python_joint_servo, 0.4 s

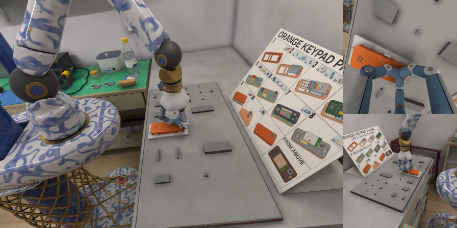R joints -23 33 -39 122 35 37 -28, 439 -60 33, 0 0 -100, 98 -19 0, 0, tips 0 -7 128, 7 2 128, -6 3 128. Torso joints 456. Base. Camera 373 -513 453, 8 77 -63, 97 -21 -12
arm.servo_j([-0.408, 0.570, -0.674, 2.124, 0.602, 0.643, -0.494])
arm.gripper.move(0.000)
arm.move_thumb(0.000, -0.007, 0.128)
arm.move_index(0.007, 0.002, 0.128)
arm.move_middle(-0.006, 0.003, 0.128)
torso.move(0.456)
base.move(0.000, 0.000, 0.000)

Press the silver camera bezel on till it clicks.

arm.servo_j([-0.420, 0.555, -0.687, 2.125, 0.583, 0.657, -0.479])
arm.gripper.move(0.002)
arm.move_thumb(0.000, 0.004, 0.123)
arm.move_index(-0.009, -0.005, 0.117)
arm.move_middle(0.009, -0.005, 0.117)
